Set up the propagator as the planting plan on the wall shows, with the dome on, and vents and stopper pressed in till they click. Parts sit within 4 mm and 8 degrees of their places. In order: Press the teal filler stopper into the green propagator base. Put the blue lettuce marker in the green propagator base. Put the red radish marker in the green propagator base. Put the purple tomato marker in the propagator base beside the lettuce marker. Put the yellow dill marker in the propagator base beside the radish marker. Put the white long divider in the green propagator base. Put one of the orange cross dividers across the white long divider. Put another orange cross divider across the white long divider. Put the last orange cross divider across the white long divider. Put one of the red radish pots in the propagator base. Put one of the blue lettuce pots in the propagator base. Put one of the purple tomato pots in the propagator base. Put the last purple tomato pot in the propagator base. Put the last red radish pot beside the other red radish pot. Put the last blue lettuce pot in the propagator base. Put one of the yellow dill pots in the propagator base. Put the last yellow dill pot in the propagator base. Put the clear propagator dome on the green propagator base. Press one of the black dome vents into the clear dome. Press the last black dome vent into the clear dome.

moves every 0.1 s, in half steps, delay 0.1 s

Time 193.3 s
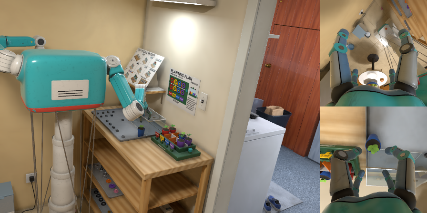C519 R490682713514598511513487598071t500457623i542500623m500542623r458500623e476642635 L311627721500600499585500552126t500573623i573500623m500427623r427500623e261577670

R500546498
R500550498
R500554498
R500552500
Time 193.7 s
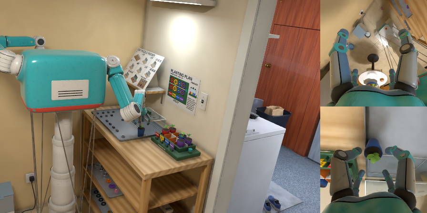C519 R490693713514598511513487598071t500457623i542500623m500542623r458500623e473644634 L311627721500600499585500552126t500573623i573500623m500427623r427500623e261577670

R500544500
R500532500
R500516498
R500504498
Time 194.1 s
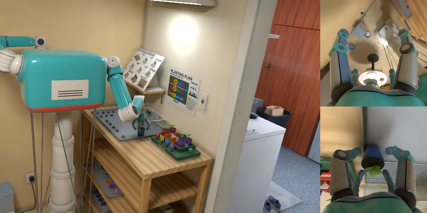C519 R489702713514598511513487598071t500457623i542500623m500542623r458500623e470646635 L311627721500600499585500552126t500573623i573500623m500427623r427500623e261577670

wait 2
Rt500504500i496500500m500496500r504500500
Rt500505500i495500500m500495500r505500500
Rt500505500i495500500m500495500r505500500
Rt500505500i495500500m500495500r505500500
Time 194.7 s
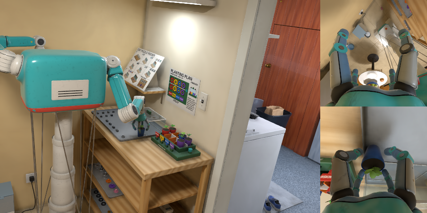C519 R489702713514598511513487598064t500461623i539500624m500538623r461500623e469646634 L311627721500600499585500552126t500573623i573500623m500427623r427500623e261577670

Rt500505500i494500500m500495500r505500500
Rt500505500i494500500m500495500r505500500
Rt500505500i494500500m500495500r505500500
Rt500505500i494500500m500495500r505500500
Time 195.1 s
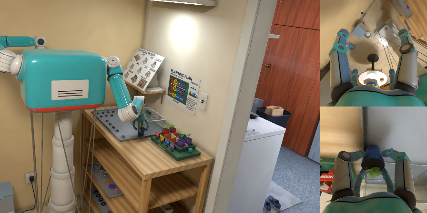C519 R489702713514598511513487598053t500467623i533500624m500533623r467500623e469646634 L311627721500600499585500552126t500573623i573500623m500427623r427500623e261577670

Rt500505500i494500500m500495500r505500500
Rt500501500i498500499m500499500r501500500
Rt500504498i493500497m500494498r506500498
Rt500507497i488500495m500489496r511500496
Rt500510497i485500495m500485495r515500495
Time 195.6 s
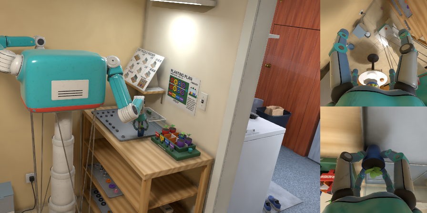C519 R489702713514598511513487598048t500469623i530500623m500531623r468500623e469646634 L311627721500600499585500552126t500573623i573500623m500427623r427500623e261577670

Rm500486496
Rm500487496
Ri487500496
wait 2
R501472494e499498494
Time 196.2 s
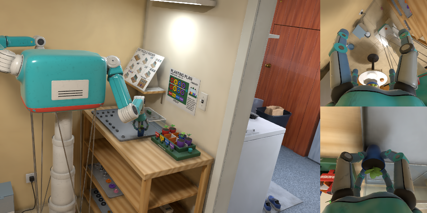C519 R489702713514598511513487598046t500471623i529500623m500530623r469500623e469646634 L311627721500600499585500552126t500573623i573500623m500427623r427500623e261577670

R502446483
R511430460500502500500
R526428445500504500500
R548438443e499460459
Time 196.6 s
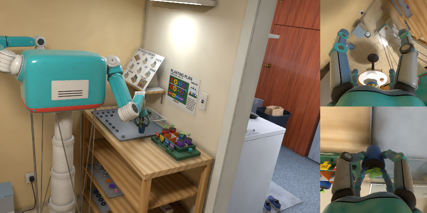C519 R491691707514598511514487598046t500471623i529500623m500530623r469500623e470643630 L311627721500600499585500552126t500573623i573500623m500427623r427500623e261577670

R573450452500502500500e487488480
R589462460e493502497
R593472466498504500500e504508509
R596478465e521496509
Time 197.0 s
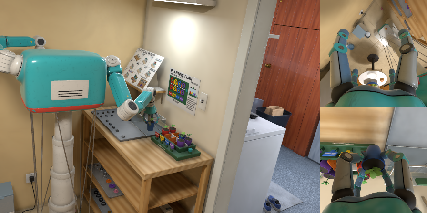C519 R507681697514598511516487598046t500471623i529500623m500530623r469500623e469638625 L311627721500600499585500552126t500573623i573500623m500427623r427500623e261577670

R598484462500502498500e523494511
R597488459500504498500e521496511
R593490458e527490510
R594492455e528492514
